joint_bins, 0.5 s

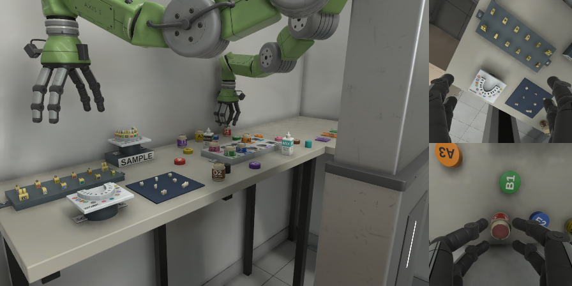R joints 17 33 10 50 144 113 36, 604 -359 60, 2 0 -100, 1 100 0, 33, tips 19 -24 146, 18 24 147, -18 25 146, -18 -24 147. L joints 26 -34 90 59 115 154 -150, 402 351 207, -1 0 -100, 52 -85 0, 126, tips 18 74 147, 18 -74 147, -18 -74 147, -18 74 147. Torso joints 831. Base. Camera -251 579 304, 68 -69 -26, -71 -71 1

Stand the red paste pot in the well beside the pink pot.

128 137 115 116 139 106 138 0 128 139 126 128 114 124 128 114 124 128 142 124 128 128 128 128 128 128 128 255 128 128 128 128 128 128 128 128 128 128 128 128 128 128 128 128
